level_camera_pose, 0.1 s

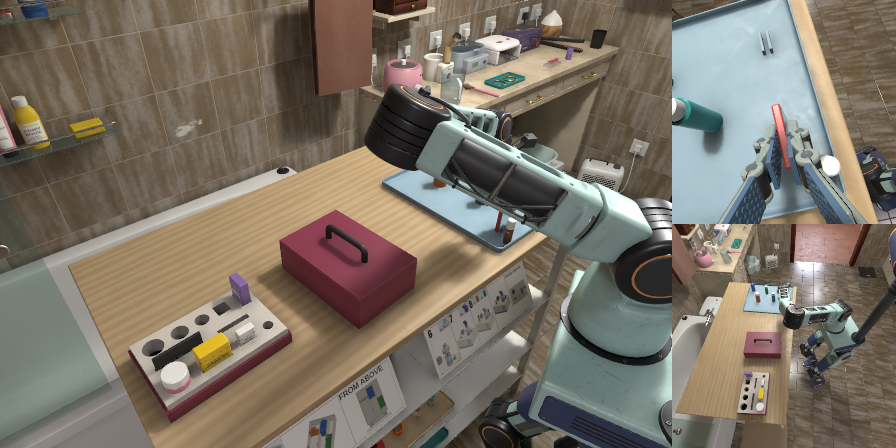R 397 628 910, 39 87 30, 62 -1 -78, 8. Base. Camera 706, -2 60 80, 100 3 0
R599657478539587530562499422008 B500500500

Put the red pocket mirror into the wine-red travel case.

R598650477539587530563499422000
